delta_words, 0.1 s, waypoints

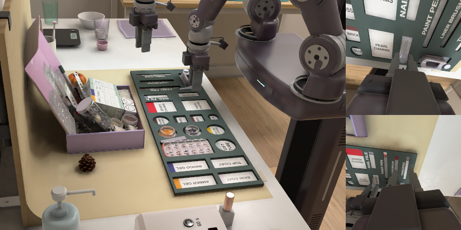R -52 545 1306, 1 100 1, -53 0 85, 30. L 126 628 1215, 3 100 1, -24 0 97, 23. Base. Camera 674, 5 52 85, 100 -9 0

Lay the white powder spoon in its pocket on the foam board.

R right 0 tipaway 0 L left 1 down 16 away 3 tipaway 1 ccw 1 close 2 B500501500
